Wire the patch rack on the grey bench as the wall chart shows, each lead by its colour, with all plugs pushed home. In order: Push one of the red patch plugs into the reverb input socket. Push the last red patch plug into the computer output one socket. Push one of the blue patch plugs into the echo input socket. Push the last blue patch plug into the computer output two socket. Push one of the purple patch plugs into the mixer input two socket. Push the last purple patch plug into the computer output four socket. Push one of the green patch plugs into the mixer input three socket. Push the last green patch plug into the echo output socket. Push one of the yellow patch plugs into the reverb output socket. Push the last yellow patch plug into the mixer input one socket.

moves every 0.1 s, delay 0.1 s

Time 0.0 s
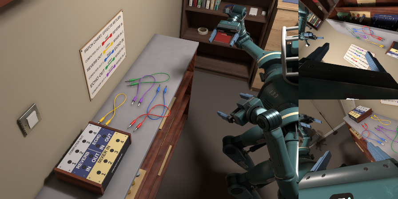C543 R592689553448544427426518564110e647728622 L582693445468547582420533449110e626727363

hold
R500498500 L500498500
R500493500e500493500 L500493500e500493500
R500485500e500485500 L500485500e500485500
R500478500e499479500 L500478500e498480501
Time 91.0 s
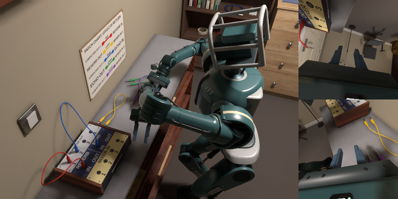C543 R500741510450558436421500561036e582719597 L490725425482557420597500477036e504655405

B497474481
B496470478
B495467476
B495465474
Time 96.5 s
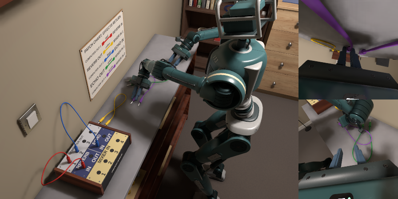C543 R530741575436558449438500578036e630720639 L478767529464557427590500456013e515697507

L499466501500502500500
L497451502500505500500
L496442504499509500500e497456489
L494436506497512502500e502453491
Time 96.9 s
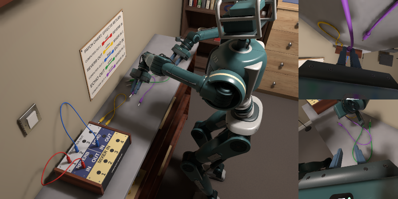C543 R530741575436558449438500578036e630720639 L477751529459557429587500450013e513688504

L494434507496514503500e506454493
L493433508494516504500e510455492
L492433509493517505500e513457492
L493432511493517507500e515459491
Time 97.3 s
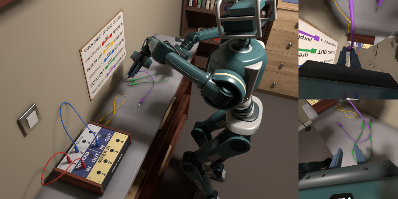C543 R530741575436558449438500578036e630720639 L474723533441551437573500432013e515667500

L494432511494518508500e516460489
L494432511494518508500e517462486
L495432511494518509500e518464484
L496432512494518509500e519467483
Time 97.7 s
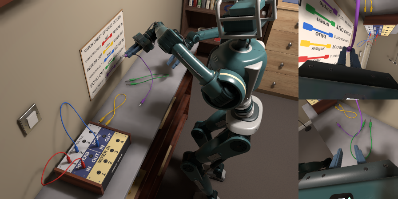C543 R530741575436558449438500578036e630720639 L471693538421538452553501415013e521650495

L497432511495517508500e518470481
L498432510497515507500e517473480
L498433509498513506500e516477482
L498433509499511505500e516482486
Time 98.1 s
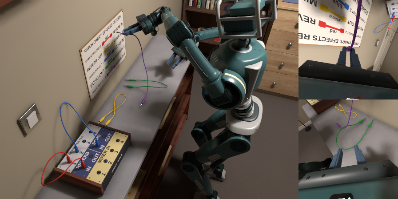C543 R530741575436558449438500578036e630719639 L470664542408526470531500405013e529637487

L498433506499508503500e515486491
L498435500e514489495
L496437491e512490495
L493446474e508490482
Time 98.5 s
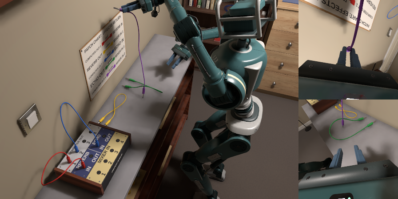C543 R530741575436558449438500578036e630720639 L469636544405523479522500402013e536630482

L489458457e503489466
L486476444e498492451
L485490437e496496443
L485499436
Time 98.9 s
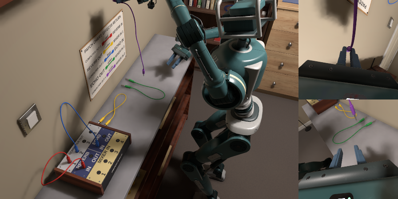C543 R530741575436558449438500578036e630719639 L464621525405522479521500402013e537626469

L486501440e490511445
L488502448e490514454
L490502457
L493500467e496512472
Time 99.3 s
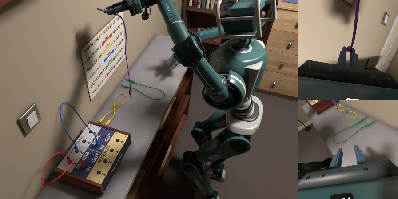C543 R530741575436558449438500578036e631719639 L458621500405523480521500402013e534630446

L495500474e493513479
L496501486e494509489
hold
hold
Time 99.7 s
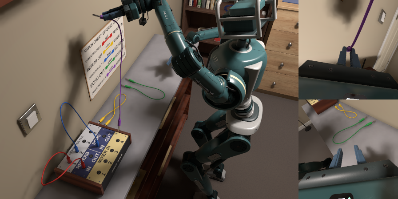C543 R530741575436558449438500578036e631719639 L456621491405523479521500402013e531634436

hold
hold
hold
L500500500
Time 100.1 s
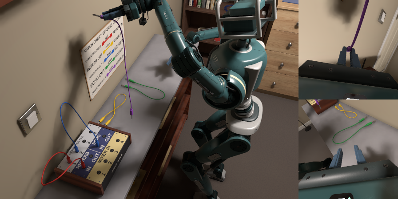C543 R530741575436558449438500578036e630719639 L456621491405522479521500402013e531634436

hold
hold
hold
hold
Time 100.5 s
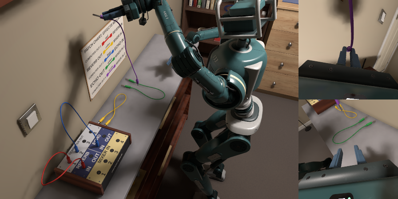C543 R530741575436558449438500578036e630719639 L456621491405522479521500402013e531634436

hold
hold
hold
hold
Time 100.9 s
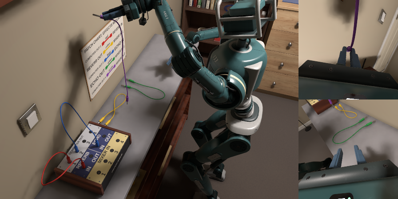C543 R530741575436558449438500578036e630719639 L456621491405522479521500402013e531634436

hold
hold
hold
hold
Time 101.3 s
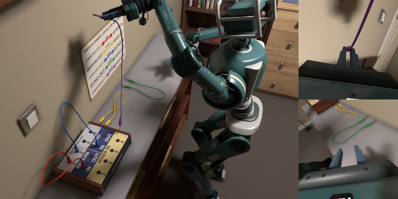C543 R530741575436558449438500578036e630719639 L456621491405522479521500402013e531634436

hold
hold
hold
hold
